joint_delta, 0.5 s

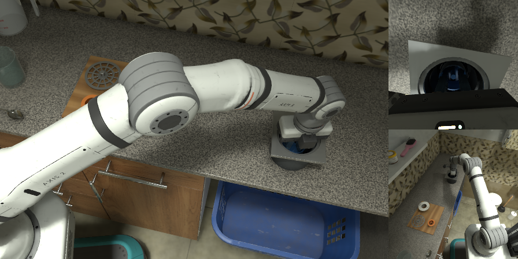R joints 75 58 64 3 57 -76, 254 -666 33, 4 0 -100, 0 -100 0, 21. Torso joints 537. Camera -154 -359 861, 50 -7 -87, -9 -100 2

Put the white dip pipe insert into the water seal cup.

R499475495497532504500
